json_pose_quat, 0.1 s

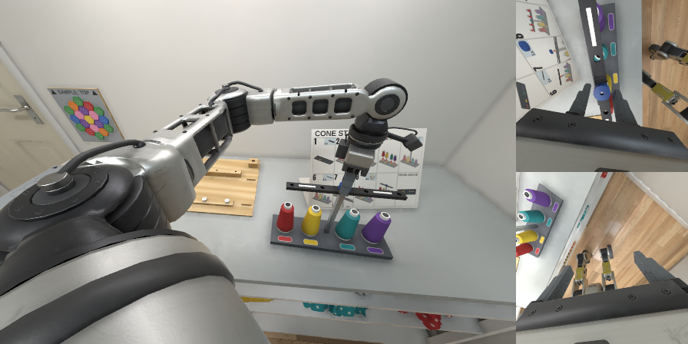R 374 -152 364, 0 0 -100, 0 -100 0, 110. L 481 168 227, 1 0 -100, -94 -35 -1, 40. Base. Head 49 38. Camera 96 66 523, 51 60 -62, 76 -65 0
{"right": {"position": [0.374, -0.152, 0.364], "rotation": [0.001, -1.000, 0.000, 0.000], "gripper": 0.110}, "left": {"position": [0.481, 0.168, 0.227], "rotation": [0.000, -0.821, 0.571, -0.004], "gripper": 0.040}, "base": [0.000, 0.000, 0.000], "head": [0.863, 0.663]}

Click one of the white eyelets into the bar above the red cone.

{"left": {"position": [0.481, 0.168, 0.226], "gripper": 0.044}}
